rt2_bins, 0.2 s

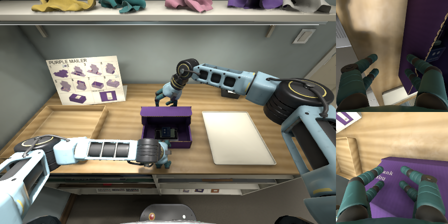R 555 25 188, 6 45 -89, 2 -89 -45, 34, tips 18 -25 131, 19 26 131, -19 24 131, -19 -26 131. L 361 11 51, 33 -23 -91, 94 0 34, 59, tips 18 37 131, 19 -38 131, -19 -38 131, -19 38 131. Base. Head 0 49. Camera 132 0 614, 66 0 -75, 0 -100 0

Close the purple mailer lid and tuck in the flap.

0 127 128 127 128 127 128 177 128 128 128 128 128 128 128 128 128 128 128 128 128 128 128 128 128 128 119 128 128 128 128 128 128 128 128 128 128 128 128 128 128 128 128 128
